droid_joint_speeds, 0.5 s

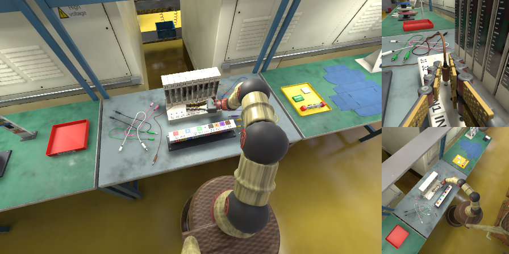R joints 22 42 50 59 80 83 29, 678 32 107, 28 94 -18, 96 -29 0, 12. Torso joints 252. Base. Camera 46 173 928, 50 -12 -86, -23 -97 0

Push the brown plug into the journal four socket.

[0.00, 0.02, 0.00, -0.01, 0.00, 0.00, -0.01, 0.95, 0.000, 0.000, 0.000, 0.000]
